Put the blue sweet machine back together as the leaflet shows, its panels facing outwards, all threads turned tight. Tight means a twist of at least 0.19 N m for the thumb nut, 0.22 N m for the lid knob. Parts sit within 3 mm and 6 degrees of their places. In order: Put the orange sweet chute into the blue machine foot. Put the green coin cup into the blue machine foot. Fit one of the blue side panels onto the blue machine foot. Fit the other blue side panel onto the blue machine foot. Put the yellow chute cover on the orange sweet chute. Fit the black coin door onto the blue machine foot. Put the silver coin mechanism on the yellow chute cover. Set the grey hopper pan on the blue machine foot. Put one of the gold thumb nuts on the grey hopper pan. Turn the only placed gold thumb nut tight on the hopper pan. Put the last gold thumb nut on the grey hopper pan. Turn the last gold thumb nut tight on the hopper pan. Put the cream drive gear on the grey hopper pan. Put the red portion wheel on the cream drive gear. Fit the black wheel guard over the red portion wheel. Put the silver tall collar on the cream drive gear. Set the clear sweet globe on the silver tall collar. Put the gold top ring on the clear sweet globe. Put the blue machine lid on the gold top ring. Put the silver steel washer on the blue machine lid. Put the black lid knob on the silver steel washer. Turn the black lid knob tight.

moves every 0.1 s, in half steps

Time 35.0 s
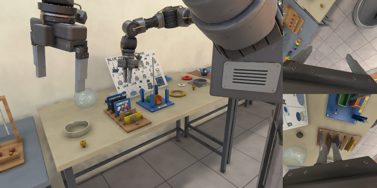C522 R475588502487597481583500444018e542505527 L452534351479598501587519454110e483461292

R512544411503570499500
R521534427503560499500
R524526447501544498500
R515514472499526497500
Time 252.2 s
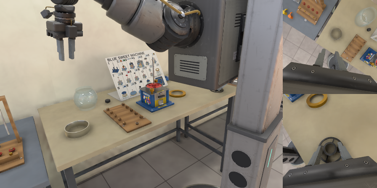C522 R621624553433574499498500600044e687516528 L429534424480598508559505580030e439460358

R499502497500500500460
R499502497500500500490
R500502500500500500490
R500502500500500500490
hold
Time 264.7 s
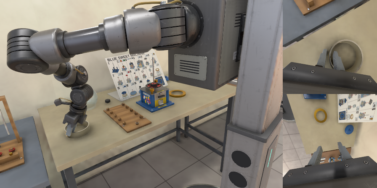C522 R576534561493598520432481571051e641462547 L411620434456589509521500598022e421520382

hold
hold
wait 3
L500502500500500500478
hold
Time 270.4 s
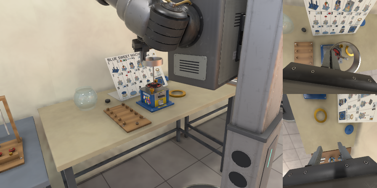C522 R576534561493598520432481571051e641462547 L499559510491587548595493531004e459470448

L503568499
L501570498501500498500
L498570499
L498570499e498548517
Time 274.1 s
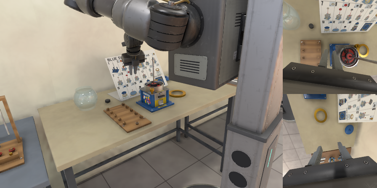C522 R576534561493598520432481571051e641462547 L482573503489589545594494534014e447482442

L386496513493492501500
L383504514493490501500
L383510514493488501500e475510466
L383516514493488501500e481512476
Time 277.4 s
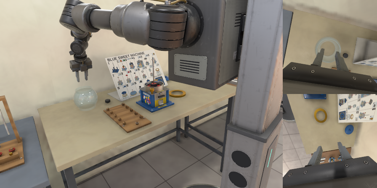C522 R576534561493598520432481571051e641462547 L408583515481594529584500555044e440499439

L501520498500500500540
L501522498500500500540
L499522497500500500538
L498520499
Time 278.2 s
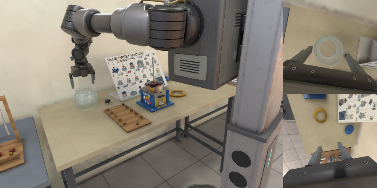C522 R576534561493598520432481571051e641462547 L408591515481594528584500555110e440504440

L499528502
L496532503
L497532505
L497522505
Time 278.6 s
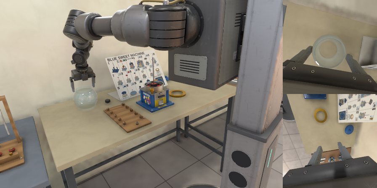C522 R576534561493598520432481571051e641462547 L408596516481594528584500555110e441508441

hold
hold
hold
hold
L500502500500500500487
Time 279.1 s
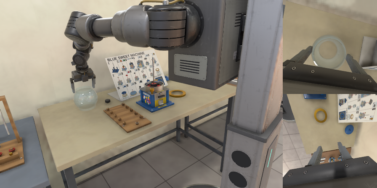C522 R576534561493598520432481571051e641462547 L408598516481594529584500555110e442509442

L500502500
hold
hold
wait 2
L503482499
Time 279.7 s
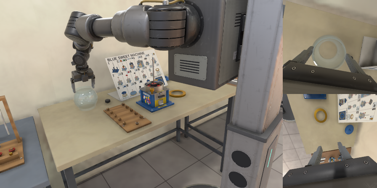C522 R576534561493598520432481571051e641462547 L408598516481594528584500555104e442509442

L507458499500502500500
L520426502500506500500e494438486
L536410501500510500500e496422482
L550400500500514500500
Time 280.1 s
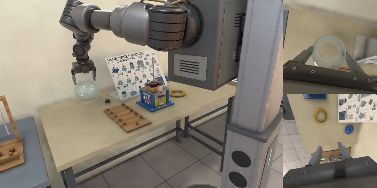C522 R576534561493598520432481571051e641462547 L412583516482594529586500551104e441499440

L560402498500518500500
L574408497500524500500
L584414495500528500500
L591422492500532500500
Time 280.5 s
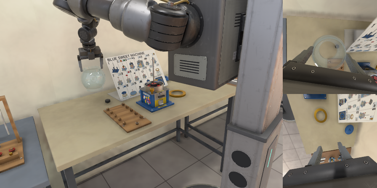C522 R576534561493598520432481571051e641462547 L427565515487594532593501536104e440484434

L596426490501534498500
L601432489499536497500
L603436490498536499500
L605436491498538499500
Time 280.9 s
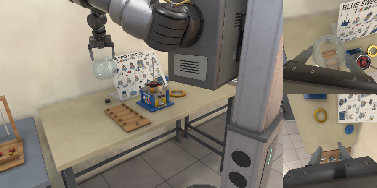C522 R576534561493598520432481571051e641462547 L446552513495594534599501513104e442473430

L603436490500538500500
L603432490501538498500e526446489
L602432492501538498500
L600430495500536500500
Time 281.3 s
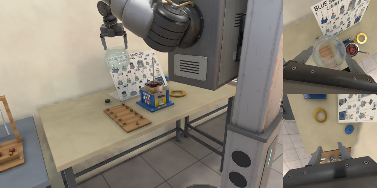C522 R576534561493598520432481571051e641462547 L466538511504594534599500487104e447463428

L601430498500536500500
L601434502500532500500
L605440504500530500500
L605452507500526500500
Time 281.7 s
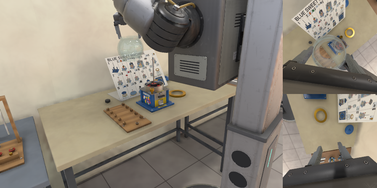C522 R576534561493598520432481571051e641462547 L487525511511594532594501466104e455454429

L606462510500522500500
L604480513498518499500
L600490513500514500500
L584502509501508498500
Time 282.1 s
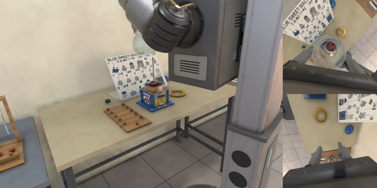C522 R576534561493598520432481571051e641462547 L507522513514594530590501455104e465450436

L562504504501504498500
L534506500
L514502499
hold
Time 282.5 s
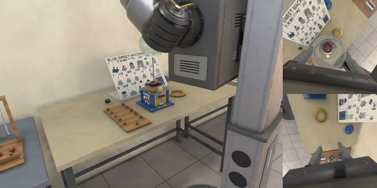C522 R576534561493598520432481571051e641462547 L513522514515594530589500455104e469450439

hold
hold
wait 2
L501526498e497506505
L503550499e491518513
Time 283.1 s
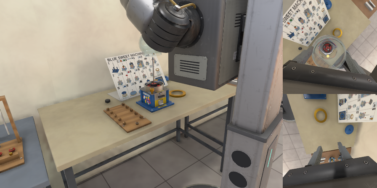C522 R576534561493598520432481571051e641462547 L513523514515594530589500455104e469450439

L504570497e487532520
L500574500e484538521
L500578500e485540524
L501576498
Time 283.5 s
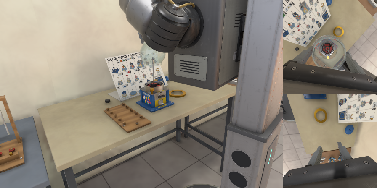C522 R576534561493598520432481571051e641462547 L514538514516594530589500455104e466457444

L499574497
L499574497
L500576500
L501576498
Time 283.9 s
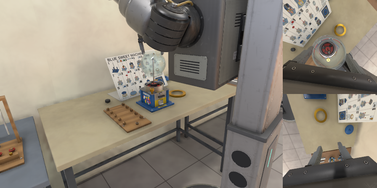C522 R576534561493598520432481571051e641462547 L514552514515594530589500455104e464466449

L500570500
L500560500
L500540500
L499524497
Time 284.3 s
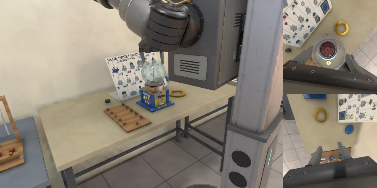C522 R576534561493598520432481571051e641462547 L514564514515594530589500455104e462474453

L499514497
L501514498
L500512500
L500510500
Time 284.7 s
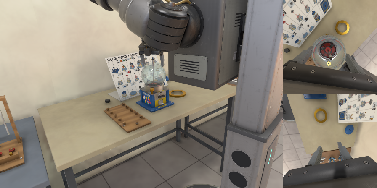C522 R576534561493598520432481571051e641462547 L514567514515594530589500455104e462476453

L500506500
hold
hold
L500504500500500500510
hold
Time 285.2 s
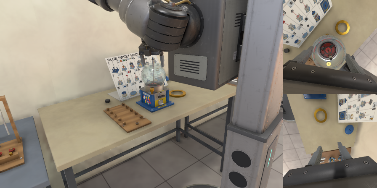C522 R576534561493598520432481571051e641462547 L514567514515594530589500455104e462477454

hold
hold
hold
hold
R486522497496514498485 L499478497
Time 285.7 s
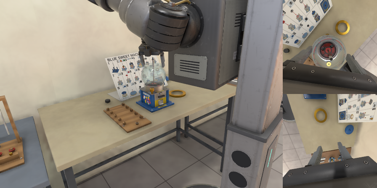C522 R576534561493598520432481571051e641462547 L514568514515594530589500455110e462477454

R470546493492528498500 L497456496e504462484
R454576489490540497500 L489434492499498502500
R446592487490542497500 L478432481498496504500
R446604487491538500500e412530532 L467434469498494504500
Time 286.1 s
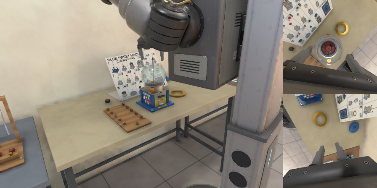C522 R568547559499599515450486586036e628464552 L512557512514594530590501456110e462468449

R449610486493532501500 L457440457498494504500
R454612489495524502500 L442448444497492505500
R456614492495520502500 L432454432497492505500
R461614497496516503500 L422464422495490504500e455464415
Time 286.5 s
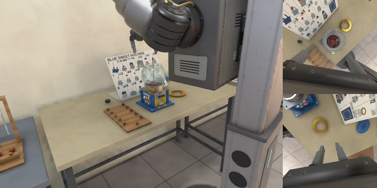C522 R559568557501599510467491594036e612473559 L501546502509595530592503460110e456460437

R462616498496514503500e447590531 L418472417495490504500e455470407
R464616499495516502500e452598526 L413480412495488504500
R466616500495518502500e463606523 L416486411495488504500
R467614503492520502500e465600515 L417486410495486504500
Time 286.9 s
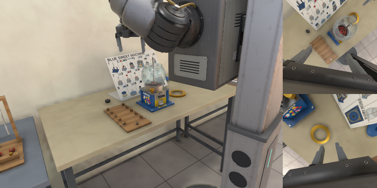C522 R552591557502600506478494597036e601492564 L485541485505596528594505468110e447455417

R471610503491522504500e468588508 L417490410494484506500
R478588502493522505500e480566503 L415492409495482504500
R486564501495518504500 L415494409495480504500
R491536500496512503500 L415494409495478504500e475510398
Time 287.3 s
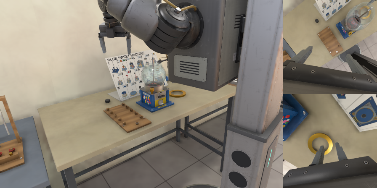C522 R547609557501600501493499600036e597506565 L468539467499597526598507479110e440456397

R494514499 L415492409495474504500e481504405
L412494410494470506500e484508407
R500504500 L414496411494468506500e491518411
L414494411493464505500e495518416
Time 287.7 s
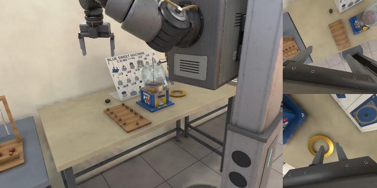C522 R546611557500600500495500600036e596507565 L451537450491597522599510498110e436458378

L416494407493460505500e502516420
L419492406491456504500e512500427
L427492408491456504500e516498436
L440490422492460502500e512500452
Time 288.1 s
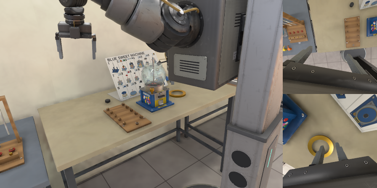C522 R546611557500600500495500600036e596507565 L435535432484598514596512525110e438460362

L457494441494468503500
L474498468496480503500
hold
hold
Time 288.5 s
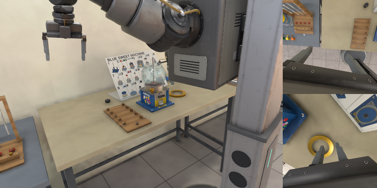C522 R546611557500600500495500600036e596507565 L429535423481598509591514539110e438462357

hold
hold
hold
hold
hold
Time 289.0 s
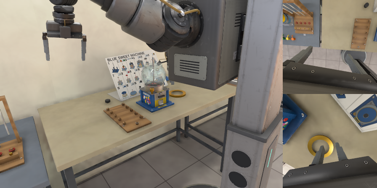C522 R546611557500600500495500600036e596507565 L429534424481598508591514539110e438462358

hold
R513524500
R525546500
R533562502
R528560504
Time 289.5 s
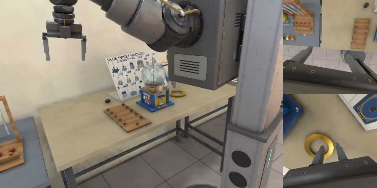C522 R550618557500600500495500600036e598512565 L429534424481598508591514539110e438462358

R519552503
R507542499e505536498
R501524498e501528498
hold
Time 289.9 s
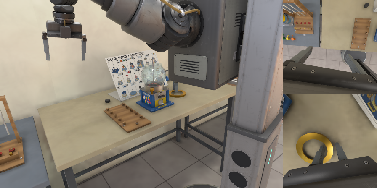C522 R552626557500600500495500600036e599518565 L429534424481598508591514539110e438461358

hold
hold
hold
R500502500500500500464
hold
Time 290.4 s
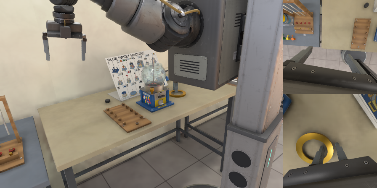C522 R552626558500600500495500600034e599519565 L429534424481598508591514539110e438462358

hold
hold
hold
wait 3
R500482500500496500500
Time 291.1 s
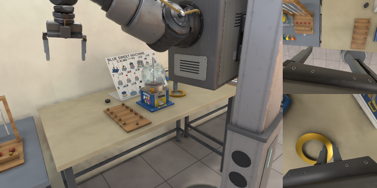C522 R552626558500600500495500600017e599519565 L429534424481598508591514539110e438462358

R499458497500492500500
R494426494500482500500
R492406489500474500500
R487392486500470500500
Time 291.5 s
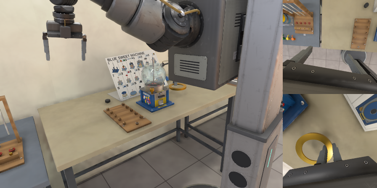C522 R551611556500600501481499598017e601510566 L429534424481598508591514539110e438462358

R485386481498468499500e500418496
R480388478498470499500e491418491
R476388473498472499500
R471390469500476500500
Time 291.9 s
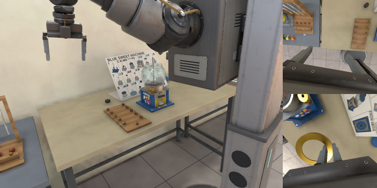C522 R547588552500600500462500593017e601495565 L429535424481598508591514539110e438462358

R467390469500478500500
R463394464501482498500
R456398460499484497500e461414467
R448404458498486499500e453408456
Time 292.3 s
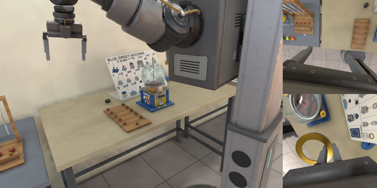C522 R539567545500600500451500587017e596480560 L429534424481598508591514539110e438462358

R440408456500488500500e451416456
R436422454500492500500e446440457
R433436455500494500500
R429456455
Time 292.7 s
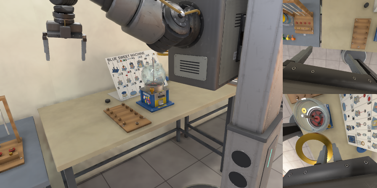C522 R526552536500600501446500584017e585466551 L429534424481598508591514539110e438462358

R424468455500496500500
R421484453
R422496451
R435508456
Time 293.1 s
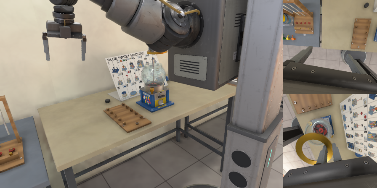C522 R511549526501600501445500583017e570464543 L429534424481598508591514539110e438462358

R453512465499502502500
R474510481 L502500501
R490506493
hold
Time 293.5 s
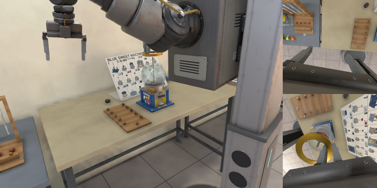C522 R506551523500600500446500584017e563465540 L429534424481598508591514539110e438462358

hold
R500500500
hold
hold
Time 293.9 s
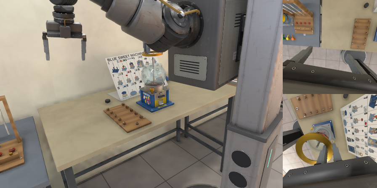C522 R506550523500600500446500584017e563465540 L429534424481598508591514539110e438462358

hold
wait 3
R503518499
R504534497
R503550499
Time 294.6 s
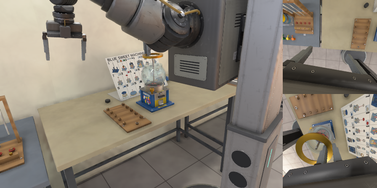C522 R506554523500600500446500584017e563467541 L429534424481598508591514539110e438462358

R502552501
R500550500e490522506
R501542498e491518504
R501530498502500501500
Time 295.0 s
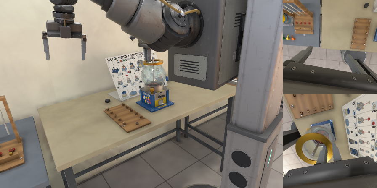C522 R506564523500600500446500584017e561472542 L429534424481598508591514539110e438461358

R501520498
R502516501
R502514501
R500510500
